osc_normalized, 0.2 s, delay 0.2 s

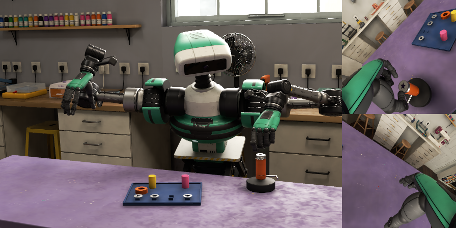R 445 -365 1061, 0 0 -100, 96 -29 0, 96, tips 15 -12 123, 21 106 124, 4 106 125, -13 107 122, -28 104 102. L 506 291 946, 0 0 -100, -95 31 0, 21, tips 17 -22 106, 17 -72 108, 6 -44 74, -9 -39 64, -22 -40 58. Base. Camera 2161 484 1401, -94 -28 -19, -28 96 -3

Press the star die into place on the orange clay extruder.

[0.000, 0.000, 0.000, 0.000, 0.000, 0.000, -1.00, 0.000, 0.000, 0.000, 0.000, 0.000, 0.000, 0.000, 0.000, 0.000, 0.000, 0.000, 0.000, 0.000, 0.000, 0.000, -0.003, 0.003, 0.011, 0.000, 0.000, 0.000, 0.55, 0.000, 0.000, 0.000, 0.000, 0.000, 0.000, 0.000, 0.000, 0.000, 0.000, 0.000, 0.000, 0.006, 0.007, 0.003, 0.000, 0.000, 0.000]
